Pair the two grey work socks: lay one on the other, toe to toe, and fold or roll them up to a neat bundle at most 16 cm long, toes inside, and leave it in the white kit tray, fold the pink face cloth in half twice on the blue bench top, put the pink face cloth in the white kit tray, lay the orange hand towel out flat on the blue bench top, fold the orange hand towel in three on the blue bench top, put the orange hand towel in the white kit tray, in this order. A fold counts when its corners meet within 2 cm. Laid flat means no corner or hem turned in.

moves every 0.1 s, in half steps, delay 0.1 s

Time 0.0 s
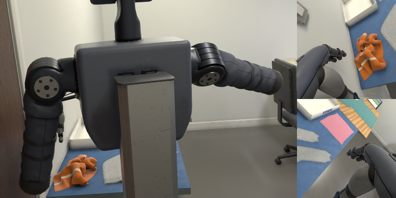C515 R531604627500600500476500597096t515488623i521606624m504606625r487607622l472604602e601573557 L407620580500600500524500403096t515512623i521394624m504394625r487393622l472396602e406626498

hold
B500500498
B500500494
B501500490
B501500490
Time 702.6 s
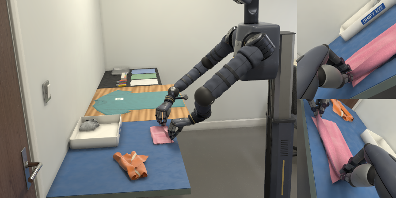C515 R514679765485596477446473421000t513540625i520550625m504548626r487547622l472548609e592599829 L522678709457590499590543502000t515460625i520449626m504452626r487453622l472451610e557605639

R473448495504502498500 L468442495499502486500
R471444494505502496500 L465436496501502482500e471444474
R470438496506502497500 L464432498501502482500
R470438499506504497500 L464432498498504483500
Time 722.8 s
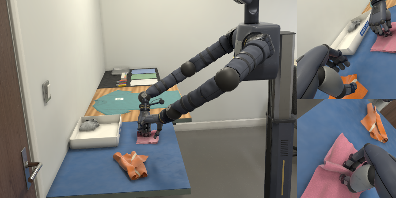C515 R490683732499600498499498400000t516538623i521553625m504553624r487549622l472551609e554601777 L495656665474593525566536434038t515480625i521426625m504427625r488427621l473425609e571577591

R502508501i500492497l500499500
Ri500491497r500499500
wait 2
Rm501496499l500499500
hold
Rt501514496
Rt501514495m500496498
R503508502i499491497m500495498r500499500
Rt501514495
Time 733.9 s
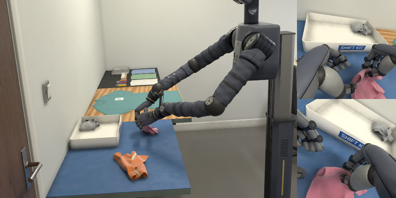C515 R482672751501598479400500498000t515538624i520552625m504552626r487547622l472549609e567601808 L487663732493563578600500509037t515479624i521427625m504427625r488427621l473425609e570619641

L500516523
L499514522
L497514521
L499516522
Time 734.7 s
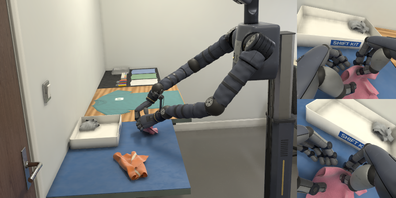C515 R481672751501598479400500498000t515538624i520552625m504552626r487547622l472549609e567601808 L487669741492562578599500511037t515479624i521427625m504427625r488427621l473425609e571621651

hold
Lt500497500i500504500m500504500r500504500l500504500
Lt500496500i500505500l500505500
Li500505500m500504500r500504500l500505500
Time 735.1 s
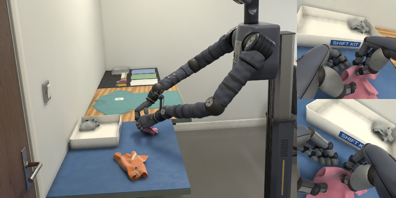C515 R482672750501598479400500498000t515538624i520552625m504552626r487547622l472549609e567601808 L487669741492562578599500511034t515478624i521429625m504429625r488428621l472427609e571621651

Lt500497500i500505500m500504500r500504500l500505500
Lt500497500i500505500m500504500r500504500l500505500
Li500505500m500504500r500504500l500505500
Lt500497500i500505500m500504500r500504500l500505500
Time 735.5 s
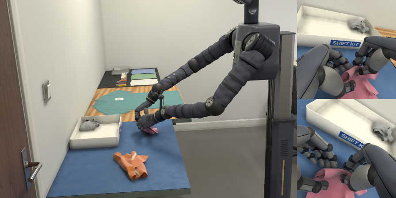C515 R482672750501598479400500498000t515538624i520552625m504552626r487547622l472549609e567601808 L487669741492562578599500511024t515474624i521435625m504434625r488433621l472433609e571621651

Lt500497500i500505500m500504500r500504500l500505500
Lt500497500i500505500m500504500r500504500l500505500
Lt500497500i500506500m500504500r500504500l500505500
Lt500496500i500506500m500504500r500504500l500505500
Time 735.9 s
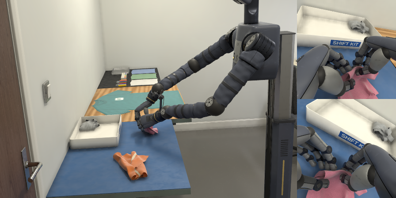C515 R482672750501598479400500498000t515538624i520552625m504552626r487547622l472549609e567601808 L487669741492562578599500511016t515471624i521441626m504439625r488438621l472439609e571621651

Li500506499m500505500r500504500l500505500
Lt500496500i500506499m500505500r500504500l500505500
Lt500496500i500506499m500505500r500504500l500505500
Lt500496500m500505500r500504500l500505500
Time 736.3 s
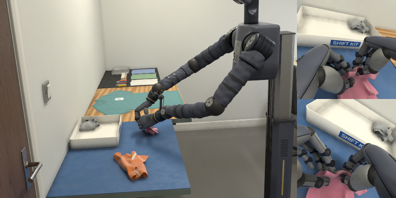C515 R482672750501598479400500498000t515538624i520552625m504552626r487547622l472549609e567601808 L487669741492562578599500511006t515467624i521447625m504445625r488443621l472445609e571621651

Lt500495500i500505499m500505500r500504500l501505500
Ri500490496 Lt500495500i500505499m500505500r500504500
Lt500494500m500506500r500504500
Lr500505500
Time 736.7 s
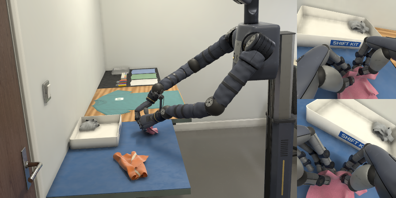C515 R482672750501598479400500498000t515538624i521552625m504552626r487547622l472549609e567601808 L487669741492562578599500511003t515466625i521448626m504448626r488447621l472450609e571621651

Lt500489497i499506498m500504498r500505500
Lt501482494i499511496m501506497
Lt502476492i498513495m501507496
hold
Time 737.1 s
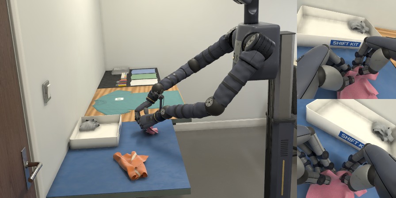C515 R482672750501598479400500498000t515538623i522552625m504551626r487547622l472549609e567601808 L487669741492562578599500511000t516465625i522449626m504450627r488453622l473451609e571621651

Li498513495
Lt502478492
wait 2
R503484502 L499486497
R507468504499498502500 L499474497
R507460504497496501500 L501468498
